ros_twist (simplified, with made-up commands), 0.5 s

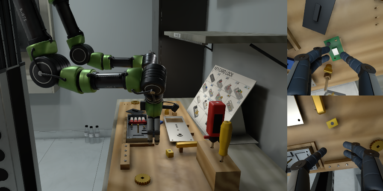R 516 -270 91, 0 1 -100, -9 -100 -1, 39, tips 0 -29 146, 12 27 147, -12 27 147. L 562 216 71, -1 1 -100, 42 91 0, 24, tips 0 21 145, 12 -20 146, -12 -20 146. Base. Camera 439 -1056 465, 5 96 -27, 100 -5 0

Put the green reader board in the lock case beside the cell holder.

right_twist: {linear: {x: -0.001, y: 0.000, z: 0.002}, angular: {x: 0.00, y: 0.00, z: 0.02}}
right_gripper: {position: 0.039}
right_thumb: {thumb_x: 0.000, thumb_y: 0.000, thumb_z: 0.000}
right_index: {index_x: 0.000, index_y: 0.000, index_z: 0.000}
right_middle: {middle_x: 0.000, middle_y: 0.000, middle_z: 0.000}
left_twist: {linear: {x: -0.002, y: -0.001, z: 0.000}, angular: {x: 0.00, y: 0.00, z: 0.00}}
left_gripper: {position: 0.024}
left_thumb: {thumb_x: 0.000, thumb_y: 0.000, thumb_z: 0.000}
left_index: {index_x: 0.000, index_y: 0.000, index_z: 0.000}
left_middle: {middle_x: 0.000, middle_y: 0.000, middle_z: 0.000}
cmd_vel: {linear: {x: 0.000, y: 0.000}, angular: {z: 0.000}}
